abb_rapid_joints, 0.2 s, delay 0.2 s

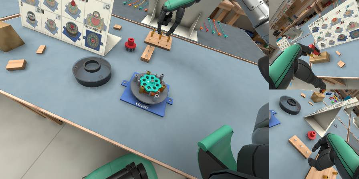R joints 119 71 -78 80 118 -86 -48, 580 -373 907, -1 1 -100, 49 87 1, 11, tips 15 28 124, 16 64 125, 6 43 74, -9 40 66, -22 40 59. L joints 136 64 -62 101 95 -92 21, 530 256 1114, 17 -6 -98, -92 34 -18, 96, tips 15 12 123, 21 -106 124, 4 -106 125, -13 -107 122, -28 -104 102. Torso joints 81. Base. Head -26 35. Camera 234 -39 1085, 47 -36 -80, -41 -90 16
T_ROB_R: MoveAbsJ [119.3,71.4,-78.0,79.6,118.1,-85.6,-47.8], vmax, fine, tool0;
T_ROB_R: g_MoveTo 11.0;
T_ROB_R: Set_thumb [15.1,27.6,124.1];
T_ROB_R: Set_index [15.7,64.0,125.0];
T_ROB_R: Set_middle [6.3,43.3,74.0];
T_ROB_R: Set_ring [-9.5,40.4,65.9];
T_ROB_R: Set_little [-21.6,39.6,59.4];
T_ROB_L: MoveAbsJ [136.2,64.3,-62.2,101.0,94.7,-92.0,21.1], vmax, fine, tool0;
T_ROB_L: g_MoveTo 96.0;
T_ROB_L: Set_thumb [15.1,12.0,123.1];
T_ROB_L: Set_index [21.1,-105.7,124.2];
T_ROB_L: Set_middle [4.0,-106.2,125.3];
T_ROB_L: Set_ring [-12.5,-106.9,121.6];
T_ROB_L: Set_little [-28.1,-104.4,102.2];
Set_torso [80.5];
Set_base [0.0,0.0,0.0];
Set_head [-26.1,35.0];

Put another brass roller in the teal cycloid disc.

T_ROB_R: MoveAbsJ [120.4,64.7,-83.3,64.5,105.7,-73.2,-31.1], vmax, fine, tool0;
T_ROB_R: g_MoveTo 7.6;
T_ROB_R: Set_thumb [15.2,29.2,124.4];
T_ROB_R: Set_index [14.4,64.4,124.9];
T_ROB_R: Set_middle [6.3,44.4,74.3];
T_ROB_R: Set_ring [-9.8,39.4,66.2];
T_ROB_R: Set_little [-20.7,39.5,59.9];
T_ROB_L: Set_thumb [15.0,12.0,123.1];
T_ROB_L: Set_middle [3.9,-106.2,125.3];
Set_base [0.1,0.0,0.0];
